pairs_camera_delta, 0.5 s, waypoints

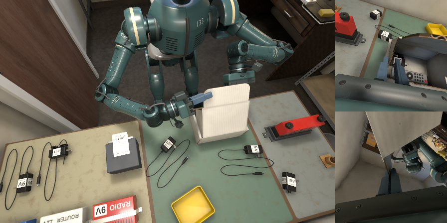R 143 -59 544, 93 -37 0, -16 -39 90, 2. L 300 -39 639, 15 97 20, -98 17 -12, 16. Base. Camera 679, 1 -44 -90

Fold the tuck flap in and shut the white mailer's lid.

R: position x=-1 y=-1 z=+4 rotation rx=-4.0 ry=+0.2 rz=-0.1 grip=-2 | L: position x=+46 y=-25 z=-33 rotation rx=+4.8 ry=+7.5 rz=+15.8 grip=+59 | base forward=+0 left=+0 turn_left=+0.0
